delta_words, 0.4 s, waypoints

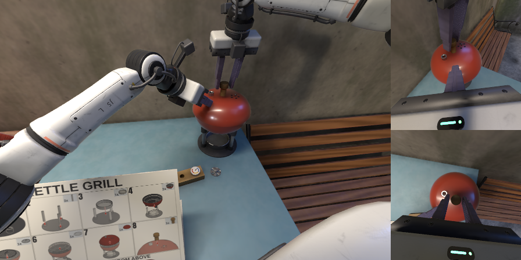R 101 228 524, -4 96 27, 99 0 15, 40. L 43 266 463, 55 63 56, 71 0 -70, 0. Base. Head -27 40. Camera 516, 0 64 77, 100 0 0

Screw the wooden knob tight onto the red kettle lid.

R right 1 down 1 away 1 tipnear 14 tipright 2 L right 2 down 12 tipnear 1 tipleft 1 B500500500 E500500
